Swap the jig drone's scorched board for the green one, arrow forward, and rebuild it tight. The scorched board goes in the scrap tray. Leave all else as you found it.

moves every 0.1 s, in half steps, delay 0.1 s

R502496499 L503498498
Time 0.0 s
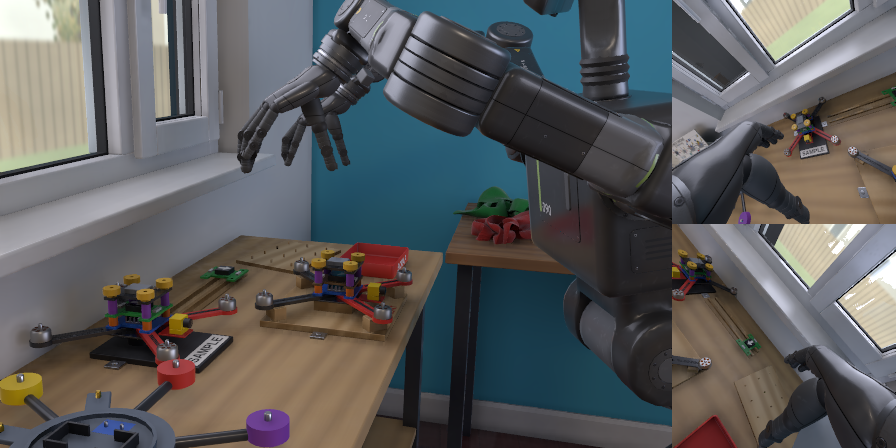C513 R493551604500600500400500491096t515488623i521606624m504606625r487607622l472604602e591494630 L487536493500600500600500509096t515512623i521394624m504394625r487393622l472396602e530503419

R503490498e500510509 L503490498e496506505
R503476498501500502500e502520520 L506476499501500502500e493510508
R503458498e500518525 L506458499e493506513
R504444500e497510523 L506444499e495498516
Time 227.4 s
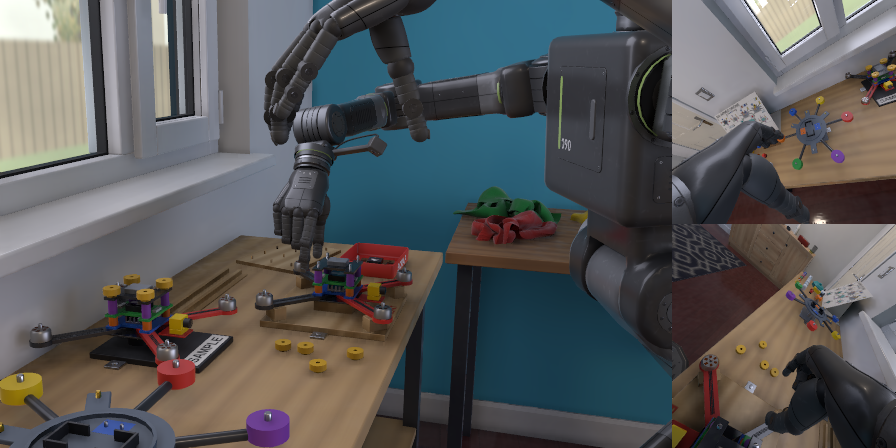C513 R491578510500600500477500403033t515513625i515577626m506543575r490540566l478539559e532523602 L507514396501600500600499509096t515512623i521394624m504394625r487393622l472396602e591505367

R463556415498502501500t500499500
R473562440t500502499i500493499m500500499r500500499
R486562467499502503500t500500499i500497500m500500499r500501500
R492554486499502503500t500505500i500499500m500501500
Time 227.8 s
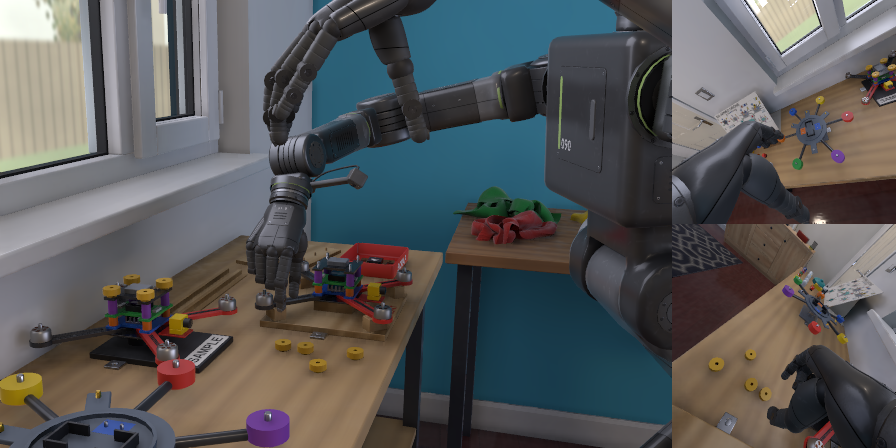C513 R485590496501600500476500403026t515517624i515572625m506543574r490540566l478539559e526530587 L507514396501600500600499509096t515512623i521394624m504394625r487393622l472396602e591505367

R498540497t500504500i500497500m500500501
R500526500t500509499i501491498m500500498r500500498l501500498
R501512502t500501500i500500499m500500501r500499500l501500500
Ri500504500m500500501l500500501
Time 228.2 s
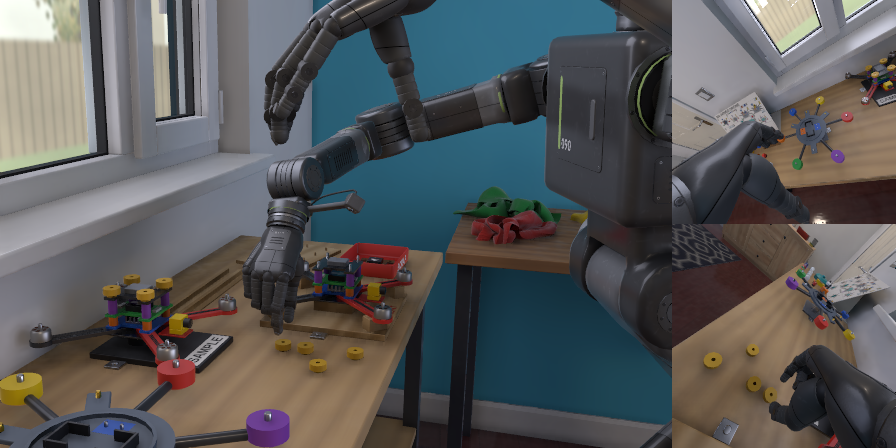C513 R484596496500600500475500403017t515523624i516567624m506544573r490540565l479539558e526534586 L507514397501600500600499509096t515512623i521394624m504394625r487393622l472396602e591505367

R503502501i499506501r500500501
hold
hold
hold
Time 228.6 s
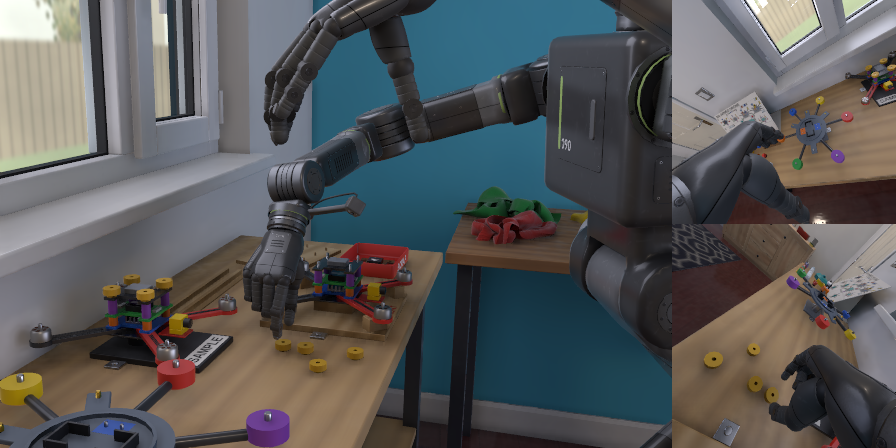C513 R485597495500600500475500403023t515521624i515573625m506544574r490540566l478539560e526534586 L507514397501600500600499509096t515512623i521394624m504394625r487393622l472396602e591505367

R502502503t500502500i500498500
R503510505t500504500i500497500m500500499l501500499
R503522505t500501500i500499500m500500499l501500500
R502528503500502500500t500504499i500496499r500500499
R503524501t500499500i500500501m500500501r499500500
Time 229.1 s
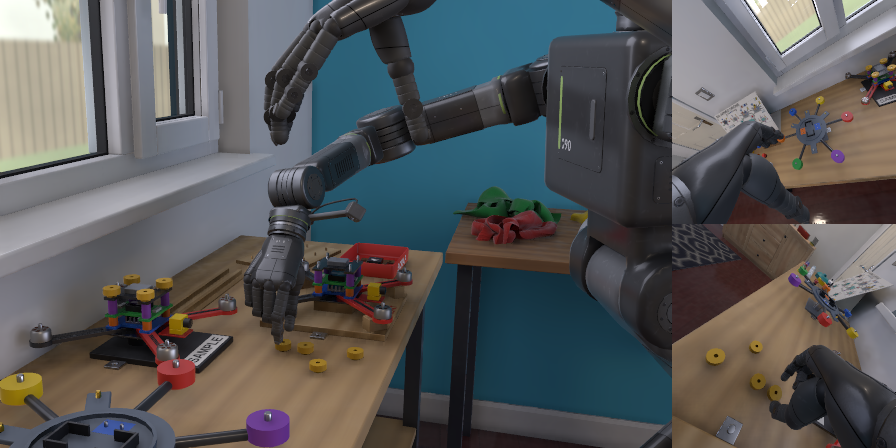C513 R485601496500600500475500403018t515524624i515571625m506543574r490540566l479539560e527536585 L507514397501600500600499509096t515512623i521394624m504394625r487393622l472396602e591505367

R503518501500500500500i500501500
Ri500501500
R501502502
Rr501500500
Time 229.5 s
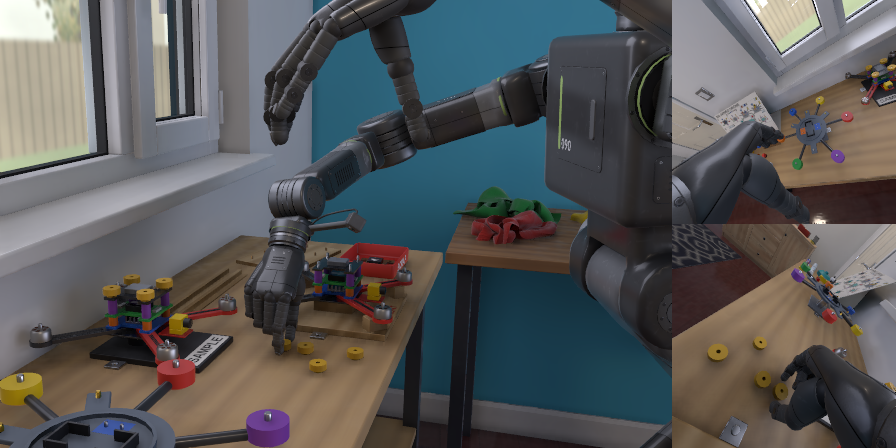C513 R485603496500600500475500403020t515523624i515571625m506543575r490540566l479539560e527537585 L507514397501600500600499509096t515512623i521394624m504394625r487393622l472396602e591505367

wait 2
Rt500505500i500496500
hold
Ri500496500
Rt500504500i500496500
